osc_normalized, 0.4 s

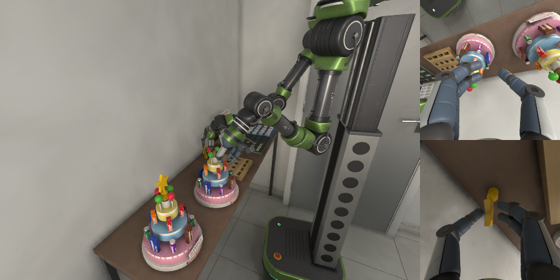R 687 -46 896, 27 12 -95, -80 57 -15, 25, tips 0 -22 145, 12 20 147, -12 20 146. L 402 441 1131, 29 -19 -94, 54 84 0, 27, tips 0 23 145, 12 -22 147, -12 -21 147. Base. Camera 230 1056 1514, 32 -85 -42, -94 -34 -5

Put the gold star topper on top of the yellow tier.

[0.000, 0.000, 0.000, 0.000, 0.000, 0.000, 0.76, 0.000, 0.028, 0.000, 0.000, -0.034, 0.000, 0.000, -0.027, 0.000, 0.000, 0.000, 0.000, 0.000, 0.000, 0.000, 0.57, 0.000, 0.000, 0.000, 0.000, 0.000, 0.000, 0.000, 0.000, 0.000, 0.000, 0.000, 0.000]
